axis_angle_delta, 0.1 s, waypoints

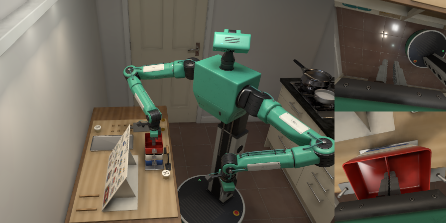R 423 -186 147, 1 0 -100, -56 -83 -1, 2. L 439 397 242, 0 0 -100, -55 -83 0, 14. Base. Camera 1185 878 1308, -52 -64 -57, -78 62 2

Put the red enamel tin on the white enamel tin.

right position: 0.0 0.0 -0.8; rotation: -0.08 0.99 -0.08 0.8; gripper: 0.0
left position: 0.0 -0.1 0.0; rotation: 0.24 -0.55 -0.80 0.3
base: 0.0 0.0 0.0
